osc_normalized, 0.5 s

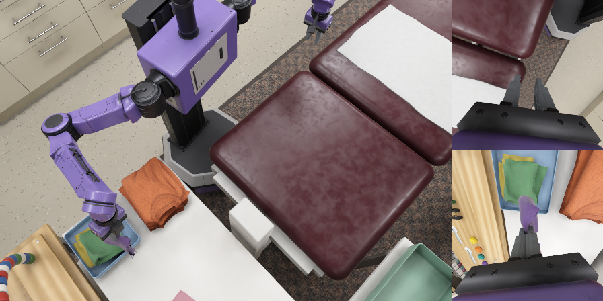R 242 -639 978, 5 -27 -96, -4 96 -27, 4. L 328 407 942, 1 0 -100, -100 0 -1, 30. Base. Camera 654 -547 2024, -26 30 -92, 80 60 -4

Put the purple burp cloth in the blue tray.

[-0.363, -0.294, -0.178, -0.030, 0.041, -0.226, 1.00, 0.000, 0.000, 0.000, 0.000, 0.000, 0.000, 0.36, 0.000, 0.000, 0.000]
